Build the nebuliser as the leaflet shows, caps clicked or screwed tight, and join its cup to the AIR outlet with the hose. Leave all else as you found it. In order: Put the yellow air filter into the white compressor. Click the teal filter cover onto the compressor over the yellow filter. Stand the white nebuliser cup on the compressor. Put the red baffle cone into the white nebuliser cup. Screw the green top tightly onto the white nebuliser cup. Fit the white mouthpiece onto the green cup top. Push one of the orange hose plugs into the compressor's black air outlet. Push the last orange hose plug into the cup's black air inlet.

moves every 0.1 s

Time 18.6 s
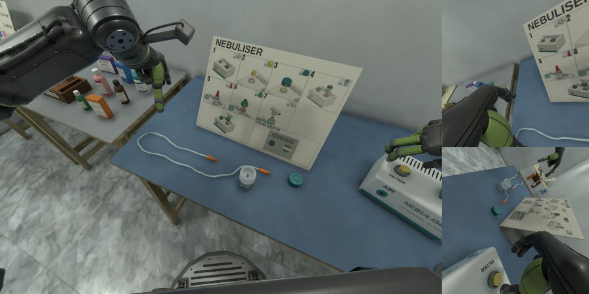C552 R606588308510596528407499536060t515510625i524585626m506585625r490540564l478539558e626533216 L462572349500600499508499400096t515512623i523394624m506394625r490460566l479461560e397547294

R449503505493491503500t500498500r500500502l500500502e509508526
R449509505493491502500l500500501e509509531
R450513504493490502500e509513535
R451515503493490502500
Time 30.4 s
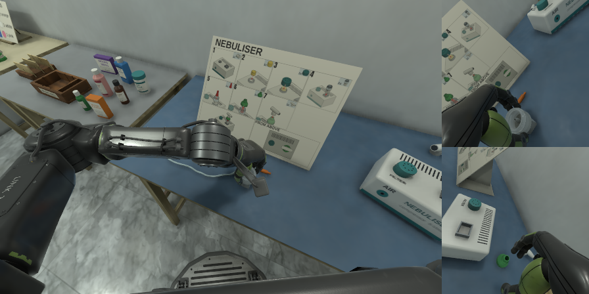C552 R666581291499600500465500594054t515512624i524581625m507581625r490540566l479539560e625529218 L517609310501600499424500435040t515482625i524427626m506427625r490460566l479461560e421571304

Lt501480495i499508498m500508497r500500497l500499498
Lt503468490i498515496m500514495l501500497
Lt503468490i498516496m500515495r500500497l501499497
Lt503468490i498518496m500516495r500500497l501499498
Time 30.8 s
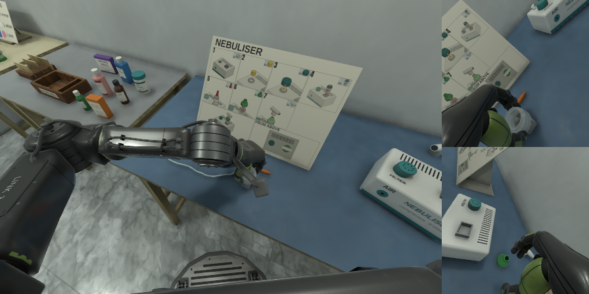C552 R666581291499600500465500594054t515512624i524581625m507581625r490540566l479539560e625529218 L517609310501600499424500435036t515478624i523427625m506427625r490460563l479460557e421571304

Lt503470491i499517496r500500497l501500498
Lt502473492i499515497m499514496r500500497l500500498
R499499500 Lt502478495i499511498m499510497r500500497l500500498
L499497500t501485497i499507499m499507498l500500498
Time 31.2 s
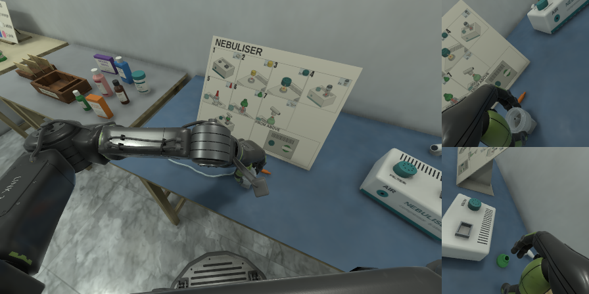C552 R666581291499600500465500594054t515512624i524581625m507581625r490540566l479539560e625529218 L517609310501600499424500435036t515479624i524427625m506428625r490460559l479460554e421571304

L499486500500498500500t501490498i499505499m500504499r500499497l500499498
L500473500500496500500t501493499i499504499m500503499l500499498
L500463500500494500500t500495500i499503500m500502500
L499456499500492500500t500491499i499505499m500504499r500498499
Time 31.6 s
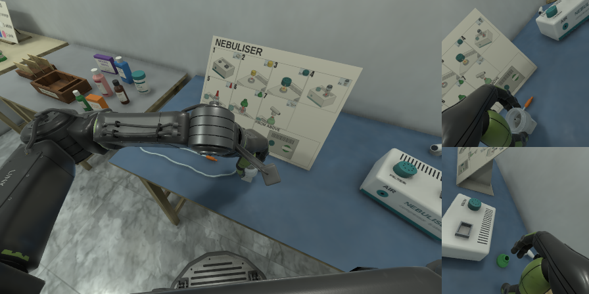C552 R666581291499600500465500594054t515512624i524581625m507581625r490540566l479539560e625529218 L517597310501600499429500430038t515481625i523427625m506427625r490459557l478459552e424565305

L499454499500492500500t501485497i499507499m500506498
L499457500500492500500t501484497i499508499m500507498
L499474500m500508498l500499499
L499491500500498500500i500509498m500507498r499499499
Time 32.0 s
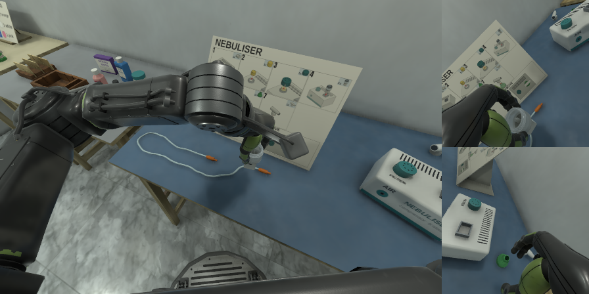C552 R666581291499600500465500594054t515512624i524581625m507581625r490540566l479539560e625529218 L517583310501600499435500424037t515480624i523427626m506428625r490457556l478458551e427555308

Lt501486497i500508498
Lt501488498i500507499m500506499
Lt501489498i499506499m500505499
hold
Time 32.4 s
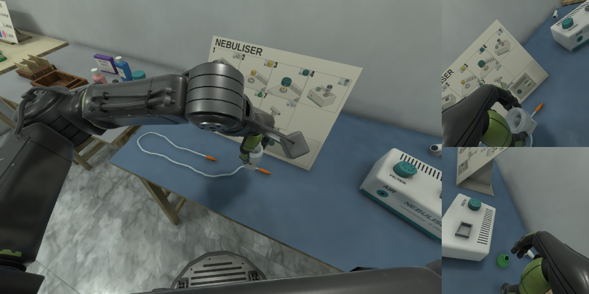C552 R666581291499600500465500594054t515512624i524581625m507581625r490540566l479539560e625529218 L517583310501600499436500423037t515480624i524427626m506428625r490457556l478458551e428555307

Lt500490498 B500499498
Li499506499 B500496492
Lt500491499 B500492482
Lt501489498 B500487473
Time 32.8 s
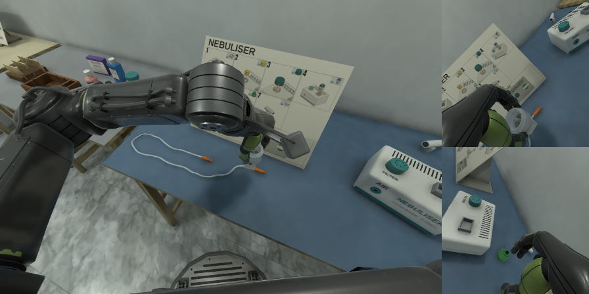C552 R667581291499600500465500594054t515512624i524581625m507581625r490540566l479539560e626529219 L518583310501600499436500423038t515481624i524427626m506428625r490457556l478458551e427555307

L501499499t501488498 B499483464
B499479456
B499476447
B498472440
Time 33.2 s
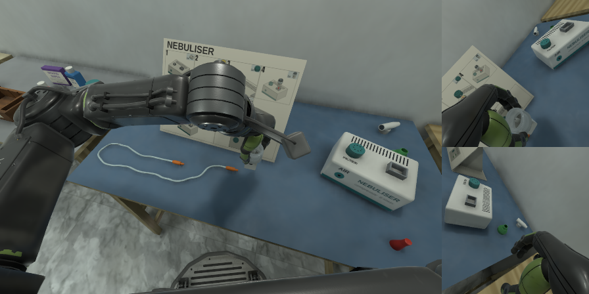C552 R667581291499600500465500594054t515512624i524581625m507581625r490540566l479539560e624529221 L518583310501600499436500423037t515480624i524427626m506428625r490457556l478458551e425555306

B498469435
B498467430
B497466425
B496464421
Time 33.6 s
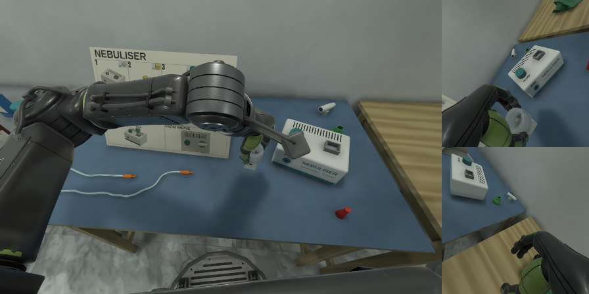C552 R666581291499600500465500594054t515512624i524581625m507581625r490540566l479539560e624529221 L518583310500600499436500423037t515480624i524427626m506428625r490457556l478458551e424555305

B497463420
B497462419
B497462418
B497462419
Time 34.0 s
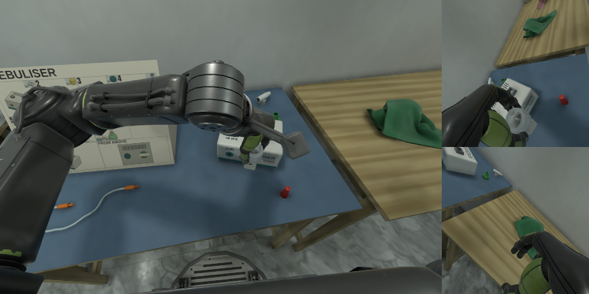C552 R666581291499600500465500594054t515512624i524581625m507581625r490540566l479539560e623529221 L517583310500600499436500423037t515480624i524427626m506428625r490457556l478458551e423555305

B497464422
B497465425
B497467429
B498470435
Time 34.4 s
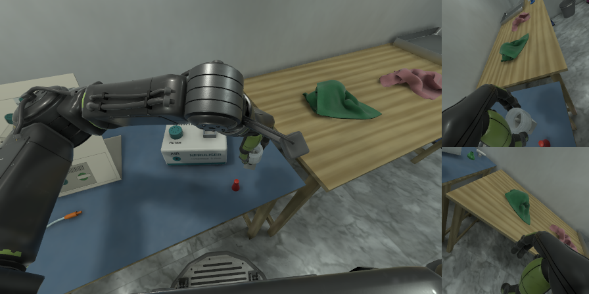C552 R666581291499600500465500594054t515512624i524581625m507581625r490540566l479539560e625529217 L517583310500600499436500423037t515480624i524427626m506428625r490457556l478458551e427555307

B498473441
B499476448
B499479455
B499483464
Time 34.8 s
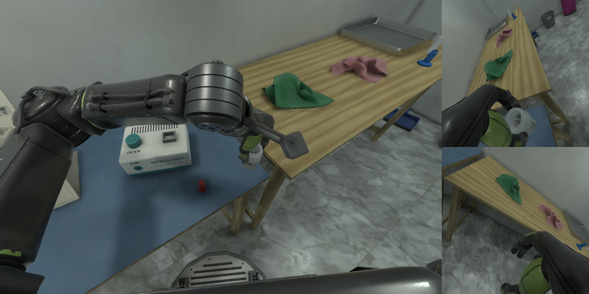C552 R666581291499600500465500594054t515512624i524581625m507581625r490540566l479539560e624529219 L517583310500600499436500423037t515480624i524427626m506428625r490457556l478458551e425555306

B499487473
B500492482
B500496491
hold
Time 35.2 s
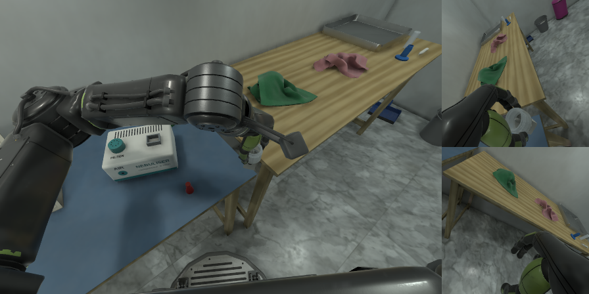C552 R666581291499600500465500594054t515512624i524581625m507581625r490540566l479539560e625529217 L517583310500600499436500423037t515480624i524427626m506428625r490457556l478458551e427555307

hold
hold
hold
L482496506500496500500
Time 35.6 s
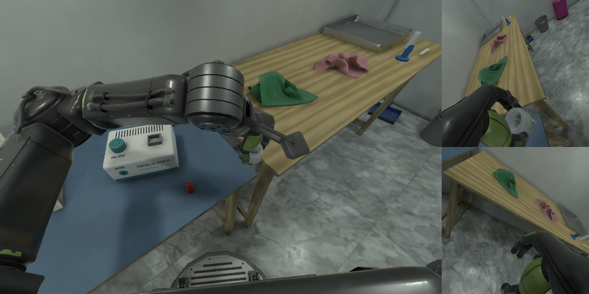C552 R666581291499600500465500594054t515512624i524581625m507581625r490540566l479539560e625529218 L517583310500600499436500423037t515480624i524427626m506428625r490457556l478458551e428555307

L463493513500492500500
L452492516500491500500
L451493517500490500500
L452494517500490500500
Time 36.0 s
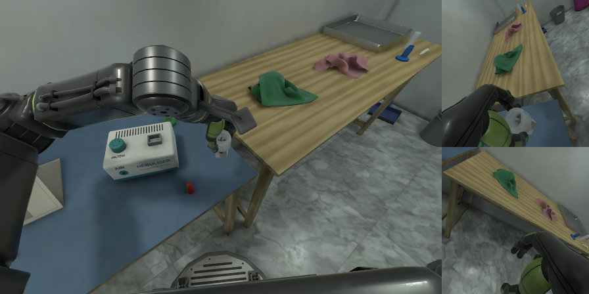C552 R666581291499600500465500594054t515512624i524581625m507581625r490540566l479539560e626529218 L497580318501600500448500415037t515480624i524427626m506428625r490457556l478458551e412555303

L454494516500490500500
L454494517500490500500
L453495517500490501500
L452497517500490501500
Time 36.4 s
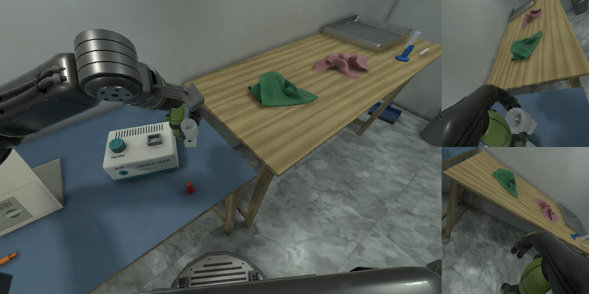C552 R666581291499600500465500594054t515512624i524581625m507581625r490540566l479539560e626529218 L477578325500600500461500408037t515480624i524427626m506428625r490457556l478458551e397556294

L452498517500490500500e469499475
L452500517500490500500
L454502516500490500500
L461509514500491500500
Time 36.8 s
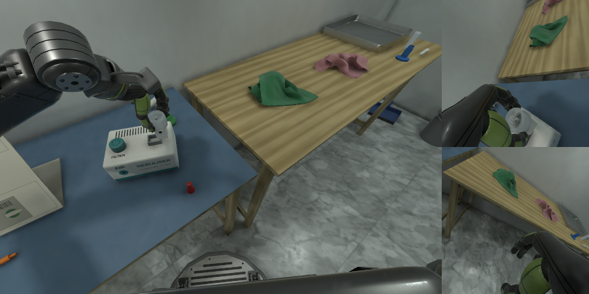C552 R667581291499600500465500594054t515512624i524581625m507581625r490540566l479539560e626529218 L458578332501600500475500403037t515480624i524427626m506428625r490457556l478458551e385556283

L469514511500493501500t502489498
L482511506500496501500
L494504502
hold
